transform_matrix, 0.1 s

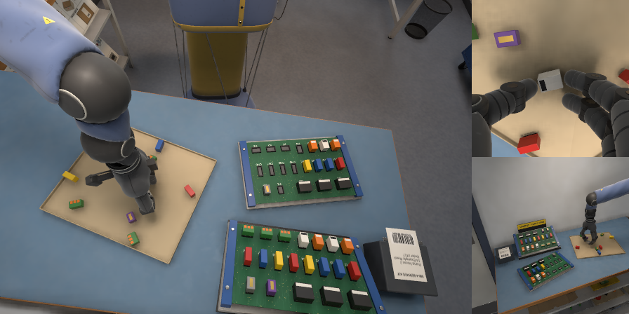R 775 -262 39, 0 0 -100, -98 -20 0, 30, tips 0 -27 176, 15 25 178, -15 26 178. Camera 986 -111 657, -42 13 -90, 12 99 9
matrix: 0.201 -0.980 0.004 0.775 -0.980 -0.201 -0.002 -0.262 0.002 -0.004 -1.000 0.039; gripper: 0.030; thumb: 0.000 -0.027 0.176; index: 0.015 0.025 0.178; middle: -0.015 0.026 0.178

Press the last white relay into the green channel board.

matrix: 0.201 -0.980 0.006 0.774 -0.980 -0.201 -0.001 -0.262 0.002 -0.005 -1.000 0.037; gripper: 0.027; thumb: 0.000 -0.026 0.176; middle: -0.015 0.025 0.178
